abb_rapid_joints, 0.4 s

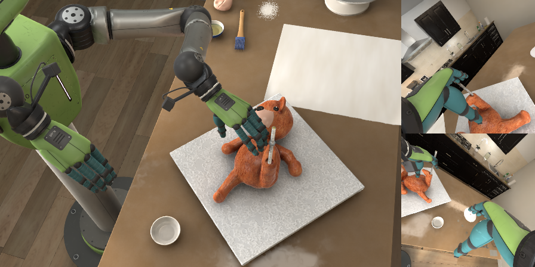R joints 137 43 -92 111 99 -89 64, 444 -129 421, 0 0 -100, 100 8 0, 96, tips 15 -12 123, 21 106 124, 4 106 125, -13 107 122, -28 104 102. L joints 79 42 -59 106 46 -76 47, 642 153 278, 34 -5 -94, -93 15 -34, 96, tips 15 12 123, 21 -105 125, 4 -106 126, -13 -106 121, -28 -104 102. Camera 917 -314 1183, -35 41 -84, 83 55 -8
T_ROB_R: MoveAbsJ [136.5,43.2,-91.9,111.2,99.3,-89.2,64.3], vmax, fine, tool0;
T_ROB_R: g_MoveTo 96.0;
T_ROB_R: Set_thumb [14.9,-12.0,123.1];
T_ROB_R: Set_index [21.1,105.6,124.2];
T_ROB_R: Set_middle [3.9,106.3,125.3];
T_ROB_R: Set_ring [-12.5,106.7,121.6];
T_ROB_R: Set_little [-28.1,104.3,102.2];
T_ROB_L: MoveAbsJ [79.1,42.1,-58.6,105.6,45.6,-76.2,46.8], vmax, fine, tool0;
T_ROB_L: g_MoveTo 96.0;
T_ROB_L: Set_thumb [15.1,12.3,123.0];
T_ROB_L: Set_index [21.0,-104.5,124.6];
T_ROB_L: Set_middle [4.3,-106.3,125.6];
T_ROB_L: Set_ring [-12.8,-106.0,121.5];
T_ROB_L: Set_little [-28.1,-104.4,102.2];

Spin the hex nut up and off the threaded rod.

T_ROB_L: MoveAbsJ [78.6,47.8,-57.7,103.5,50.1,-71.3,41.2], vmax, fine, tool0;
T_ROB_L: Set_thumb [15.0,11.9,123.1];
T_ROB_L: Set_index [21.1,-106.7,123.9];
T_ROB_L: Set_middle [3.8,-106.8,125.0];
T_ROB_L: Set_ring [-12.6,-106.9,121.5];
T_ROB_L: Set_little [-28.2,-104.3,102.2];
